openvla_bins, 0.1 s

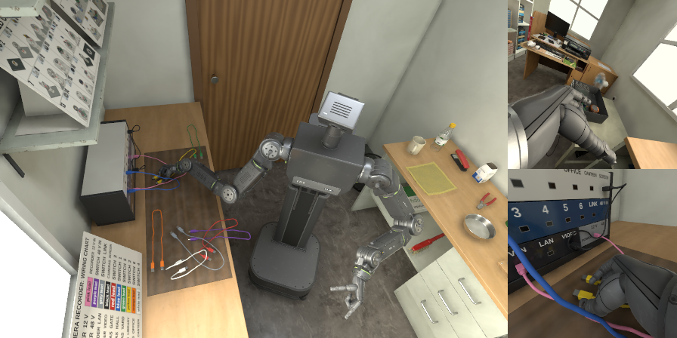R -493 49 1551, -60 76 25, -62 -63 46, 17, tips 12 18 104, 13 60 106, 6 37 63, -8 33 55, -18 33 50. L 309 480 1047, -90 44 2, -38 -79 48, 61, tips 13 11 103, 13 -88 104, 5 -37 62, -8 -34 56, -18 -32 50. Base. Camera 1282, 8 -65 -76

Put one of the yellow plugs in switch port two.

127 130 129 128 128 128 52 128 129 128 128 128 128 128 128 128 128 128 128 128 128 128 128 128 128 128 128 128 191 128 128 128 128 128 128 128 128 128 128 128 128 128 128 128 128 128 128
